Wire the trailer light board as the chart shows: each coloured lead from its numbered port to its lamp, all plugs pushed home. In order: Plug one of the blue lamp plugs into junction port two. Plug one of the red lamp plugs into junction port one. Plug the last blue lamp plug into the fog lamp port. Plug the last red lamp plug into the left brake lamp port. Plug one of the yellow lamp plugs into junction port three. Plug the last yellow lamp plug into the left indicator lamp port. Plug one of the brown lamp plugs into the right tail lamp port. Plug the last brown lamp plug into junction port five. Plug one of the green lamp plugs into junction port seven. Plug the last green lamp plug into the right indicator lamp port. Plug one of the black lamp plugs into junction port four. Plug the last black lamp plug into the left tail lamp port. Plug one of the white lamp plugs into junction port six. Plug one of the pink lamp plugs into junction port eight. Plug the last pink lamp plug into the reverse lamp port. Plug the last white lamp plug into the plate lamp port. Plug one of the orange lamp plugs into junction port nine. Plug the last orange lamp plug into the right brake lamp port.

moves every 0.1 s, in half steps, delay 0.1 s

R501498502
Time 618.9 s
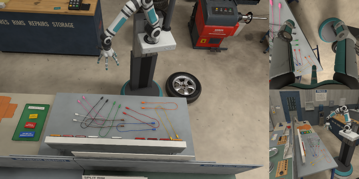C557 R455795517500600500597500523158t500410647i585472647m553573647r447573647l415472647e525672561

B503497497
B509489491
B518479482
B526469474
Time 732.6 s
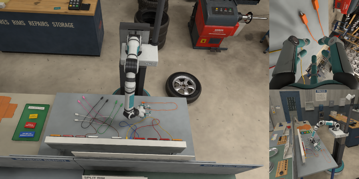C557 R546863434562562549576437485050t500467647i531490647m519527646r481527647l469490647e509734452

R534502521498464501500
R532500520497464503500
R527500516498466501500
R523500515498470501500
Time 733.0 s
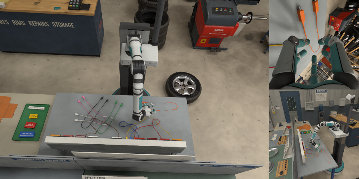C557 R553863439545564563578438508050t500467647i531490647m519527646r481527647l469490647e520737452

R516500510498476501500
R508498506500482500500
R501498504500490500500
hold
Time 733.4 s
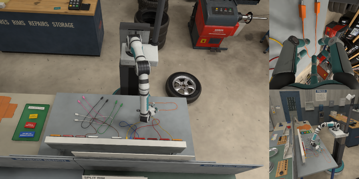C557 R556864441533564569576438521050t500467647i531490647m519527646r481527647l469490647e525738452

R498498501
hold
hold
B500494500
B499483500
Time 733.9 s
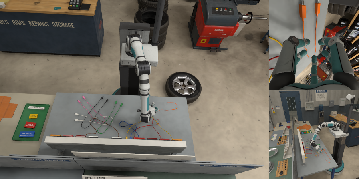C557 R556864440533564569576438521050t500467647i531490647m519527646r481527647l469490647e524738452

B498470500
B497459499
B497451499
B497444500
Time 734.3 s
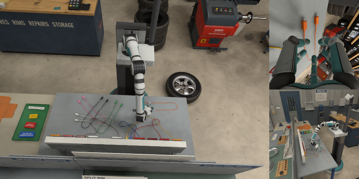C557 R541864442533564569576438521050t500467647i531490647m519527646r481527647l469490647e507738454

B496440500
B496438500
B496438499
B496440499
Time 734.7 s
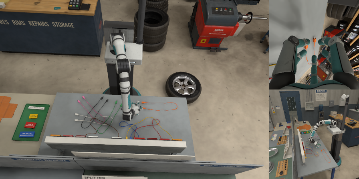C557 R514864444533564569576438521050t500467647i531490647m519527646r481527647l469490647e480738456

B497446500
B497453500
B497462499
B498473500
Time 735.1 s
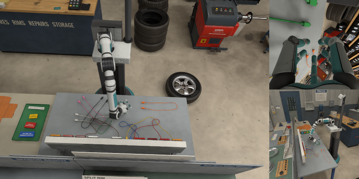C557 R491864446533564569576438521050t500467647i531490647m519527646r481527647l469490647e458738458

B499486500
hold
hold
hold
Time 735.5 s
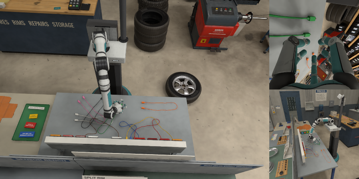C557 R486864446533564569576438521050t500467647i531490647m519527646r481527647l469490647e455738458

hold
hold
hold
hold
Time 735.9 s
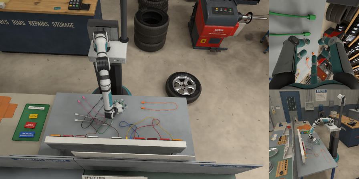C557 R486864446533564569576438521050t500467647i531490647m519527646r481527647l469490647e455738458

hold
R497504515
R493512529
R493524538499502498500
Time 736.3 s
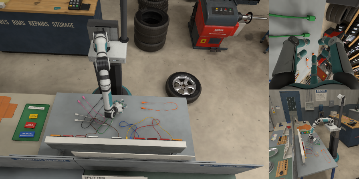C557 R486865449533564569576438521050t500467647i531490647m519527646r481527647l469490647e455738458

R494532539
R495536531
R496534517t500502500i498501500m499499500r501499500l502501500
R497526508t500503499i497501499m499498499r502498499l504502499
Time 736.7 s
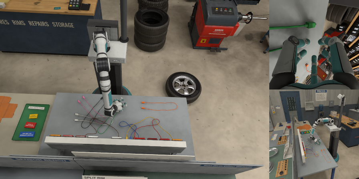C557 R485873455534564569576438521050t500467647i531490647m519527646r481527647l469490647e455742458

R497516503t500508497i489503496m494491496r507491496l511504495
R497510500t500503500i498501500m499498500r501498500l503501500
R497508500t500504501i497501501m498497501r502497501l503501501
R497506500t500505501i497501502m498497502r502497502l504501502
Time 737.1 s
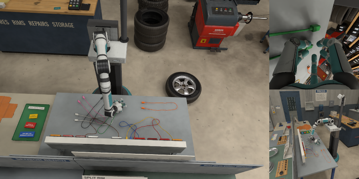C557 R485876455534564569576438521039t500473646i526492646m517523646r484522646l475492646e455745457

R497504500t500509501i492503501m495493501r505493501l508503501
Rt500510500i490503500m494491500r506491500l510503500
R498500501t500502498i495502498m496495498r504495498l504500498
Rt500510493i486505490m491488491r509488490l518502489
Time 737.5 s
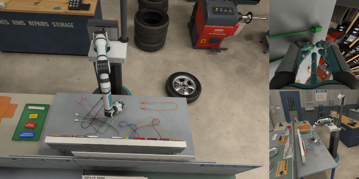C557 R485877455534564569576438521022t500480647i517495646m511515646r489515646l480497648e455746457

Rt500519487i476508481m485480482r515480481l529504479
R497492500t500523484i474508478m484478478r516478478l532506475
R498484501t500520486i482507485m488484484r511484485l529501479
R498470504t500522486i487507491m487484485r512483485l530501479
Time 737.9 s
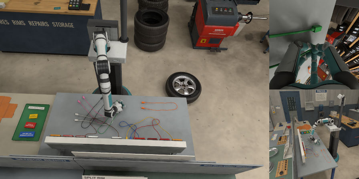C557 R485876455534564569576438521007t500483644i502497634m506507639r495507639l485502642e455744457

R501456507t500517490i497504500m491489491r508488491l524500485
R501452507t500515492i500503502m492491493r507490494l521499488
R501458507t500515491r507490493l521499487
R500476506l522499486
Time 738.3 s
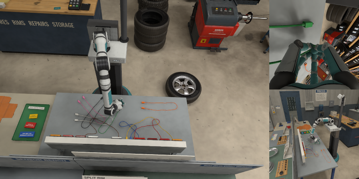C557 R485867456534565568576438521008t500483645i502497636m507507641r496507640l485502643e455735459

hold
R498498501
hold
hold
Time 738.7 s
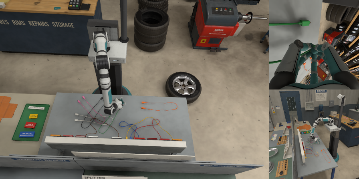C557 R485866456534564569576438521008t500482645i502497636m507507641r496507640l485502643e455735459

R488512508
R479528513
R479538513
R485542507t499516490i501503501
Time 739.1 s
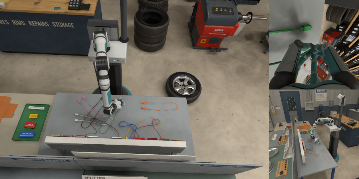C557 R482872458534564569576438520008t500482645i502497636m507507641r496507640l485502643e453739458

R493532504
R495520504t500513492i501502501m493493493r505493494l517501489
R497510503t500504498i500501500m497497498r502497498l506500497
Rt500499500i499500500m500501500r499500500l500499500
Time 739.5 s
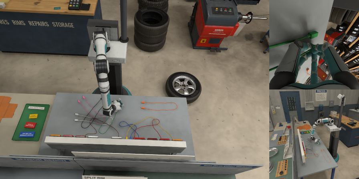C557 R481877458534564569576438521008t500482645i502497636m508507641r496507640l485502644e453744457

Ri501500500r499500500l500499500
Rt500499500i501500500m500501500r499501500l500499500
Ri502500500l500499499
Rt500497500i503499501m501502500r498502500l498498499
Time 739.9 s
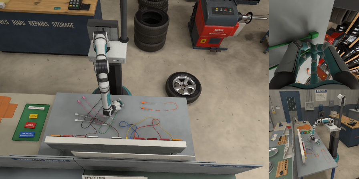C557 R481877458534564569576438521012t500480645i503496636m509509642r494508641l482502644e453744457

Rt500492500i512497504m504508501r494508502l492494500
Rt500486500i520495507m508513503r490514504l486491501
Rt500489501i521495508m508514504r490514505l488491502
Ri516497506m506510503r492511504l493494502
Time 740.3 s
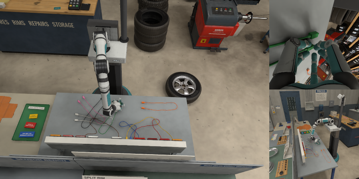C557 R481877458534564569576438521036t500472644i520492642m515520644r486520644l473495644e453744457

Rt500493503i510498504m504506502l495494503
Rt500492503i506499502l494493503
Rm501502501r498502501l494492503
R498502501t500491503l494492502
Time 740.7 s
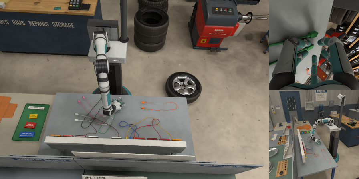C557 R481876458534564568576438521046t500470645i530490646m519526646r482526646l471493646e453743457

R498498501t500490503l493492502
R497496500t500490503l493492502
R496492498t500491503l493493502
R496488495
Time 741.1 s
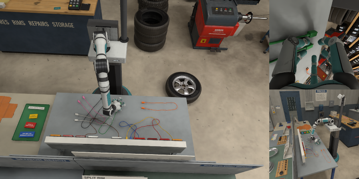C557 R481875458534565568576438521051t500465647i530490646m519526646r481526647l468488647e453742457

R502480487
R509472479t500498501l499500500
R515462469t500505499l503504499
R518456463t500507498l504505499
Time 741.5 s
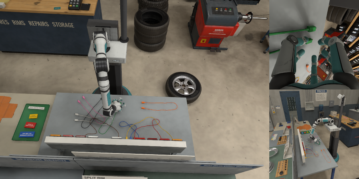C557 R483869453534565568576438521053t500461649i530490646m519526646r481526647l465486648e454739458

R517462467
R512472477
R505484488
hold
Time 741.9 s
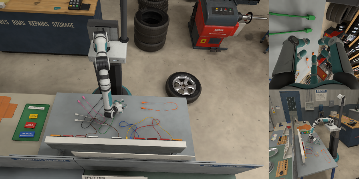C557 R486863447534565568576438521049t500467647i530490646m519526646r481526647l468489647e455737458

hold
R497498503
hold
hold
R497498503
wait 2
R497482503
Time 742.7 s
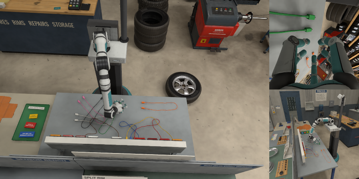C557 R486863447534564569576438521049t500467647i530490646m519526646r481526647l468489647e455737458

R495470504500498500500
R488482508500492500500
R485502513500486500500
R490518516500490500500
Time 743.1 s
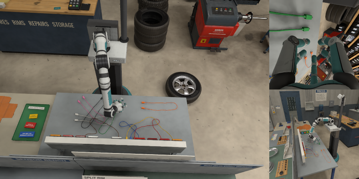C557 R485860448531564570575438524049t500467647i530490646m519526646r481526647l468490647e455735459

R500522516500494500500
R501514510
hold
hold
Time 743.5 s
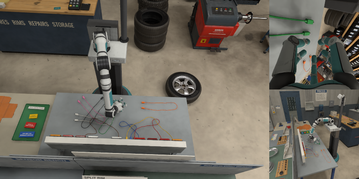C557 R484864450528564571574438527049t500467647i530490646m519526646r481526647l468490647e456737459

hold
R495504515
R492512528
R489524536500498500500
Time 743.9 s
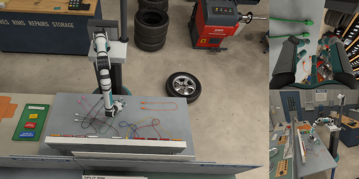C557 R484865453528564571574438527049t500467647i530490646m519526646r481526647l468490647e456737459

R487532537
R491536529
R495534515t500502500i499500501m499499500r501498500l503501500
R495526507t500503499i497501499m498497499r503496498l505502498
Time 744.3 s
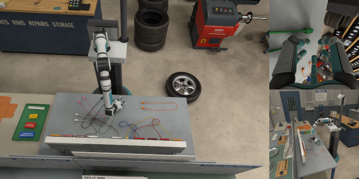C557 R482873459527564572574438527049t500467647i531490646m519526646r481526647l469490647e456741458

R497516503t500509497i488504496m493490496r508489495l513504495
R497510503t500502500i498501500m499498500r501498500l502501500
R497508500t500504501i498501501m499498501r501498501l502501501
R497506497t500505501i497501502m498498502r502498502l503501502
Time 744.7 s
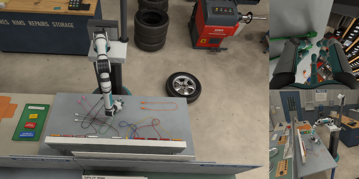C557 R482876458527564572574438527037t500472646i525492646m516521646r484521645l475492646e456744457

R499504498t500509501i492503501m495494501r505494501l508502501
R498502501t500510500i490503500m494491500r506492500l510502500
R497500503t500504498i494502497m496495497r503496497l506501497
Rt500511492i484505489m490486489r510487489l519503488
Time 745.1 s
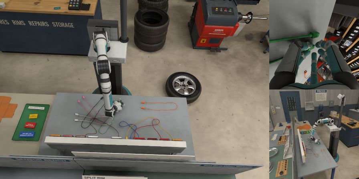C557 R481877458527564572574438527021t500480647i517495646m510514646r490514646l480497647e456745457

Rt500512491i484505488m490487488r509487488l520502486
R498492501t500508495i493502495m496494495r504494495l512499493
R498484501t500510496i494503497m496495497r504495498l515497494
R498470504t500512494i491505495m494492495r506492496l518498491
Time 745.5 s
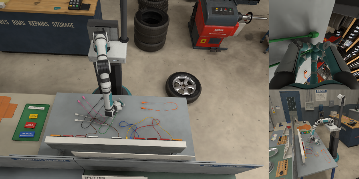C557 R481876458527564571574438527008t500483644i508495640m506508640r494508639l483501643e456744457

R501456507t500515492i488506492m492489492r508490493l522499488
R501452507r508490491
R500458506t500515491i487507491m491489491r508489491l523499487
R498476504m491490491
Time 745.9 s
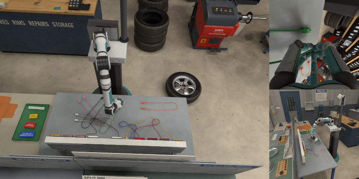C557 R482867459527565571574438527007t500483645i508495640m506506640r495507640l484502643e456735459

R500492503
hold
R498498501
Rt500516490i486508489m491489490r509488490l524498485
R497492500500508500500
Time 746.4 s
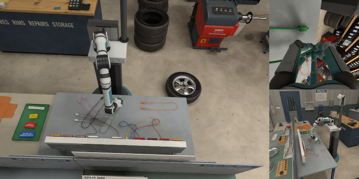C557 R482866459527564572574438527006t500483645i507495641m506506640r495507640l484502643e456734459

R495486497500516500500t500517490i485508488m490488489r510487489l525498484
R491486489502524499500t500518489m489487488r510486488l526498483
R491486484502530499500i484509487l527498483
R490488479500534497500
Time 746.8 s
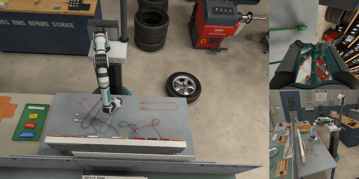C557 R481864457537564567577438516006t500484645i507495641m505506640r495507641l485502643e450732459

R489490478500536497500
R488492476502538499500
R489492475502538499500
R489492475500536500500
